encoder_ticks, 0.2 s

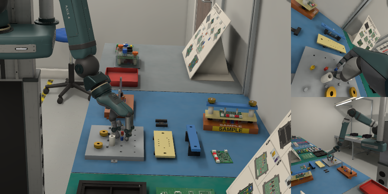R joints -50 51 114 -26 0, 396 426 30, 4 4 -100, 64 77 6, 8, tips 15 30 124, 15 63 126, 6 43 74. Torso joints 748. Base. Camera 1737 320 679, -93 12 -36, 11 99 4
1477,2632,3342,1757,2043,8,15,30,124,15,63,126,6,43,74,748,0,0,2048

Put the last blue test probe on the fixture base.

1477,2632,3342,1757,2044,2,15,33,125,15,56,126,6,43,73,748,0,0,2048
